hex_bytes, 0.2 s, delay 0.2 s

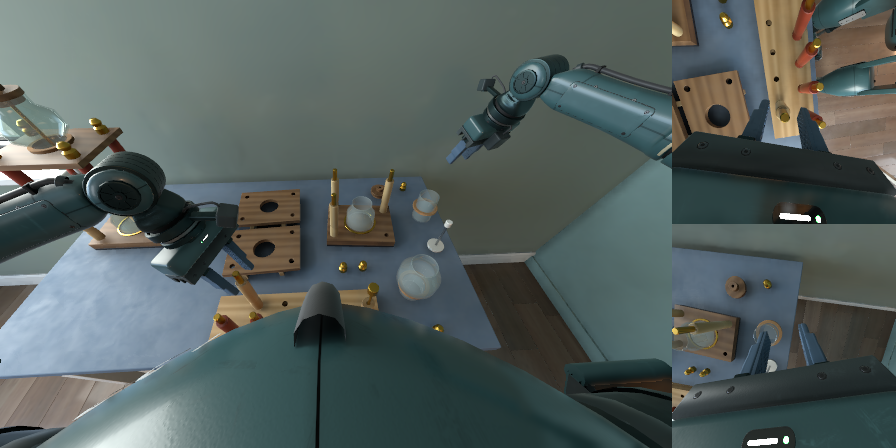R 319 330 506, -14 94 32, 92 0 39, 40. L -174 367 186, 33 94 -10, -29 0 -96, 40. Base. Head -3 50. Camera 533, 0 77 64, 100 0 0

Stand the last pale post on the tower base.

800800800800800800A1D7EA803840800800800A2D800800800800800
